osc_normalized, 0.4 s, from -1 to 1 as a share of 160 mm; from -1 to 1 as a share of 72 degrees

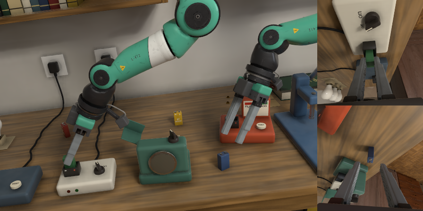R 0 7 90, -19 48 -86, -92 -38 0, 44. L 20 417 83, 2 54 -84, -100 4 0, 16. Base. Camera -668 203 522, 90 -3 -44, -9 -99 -12

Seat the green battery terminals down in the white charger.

[-0.049, 0.115, -0.206, 0.000, 0.000, 0.000, -0.09, 0.000, 0.000, 0.019, 0.005, 0.001, -0.001, 0.21, 0.000, 0.000, 0.000]
